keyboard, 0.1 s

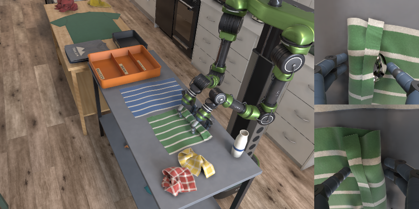R 237 1063 1151, 0 100 0, 90 0 43, 63, tips 0 -40 145, 12 41 147, -12 40 147. L 306 1062 1023, 0 100 0, -88 0 -48, 74, tips 0 47 146, 12 -44 146, -12 -45 147. Base. Camera 1083, 4 65 76, 100 -5 0

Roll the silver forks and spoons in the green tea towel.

R> a1 s1 x9 thumb 0 2 0 index 0 -1 0 middle 0 -1 0 L> x8 index 0 2 0 middle 0 1 0
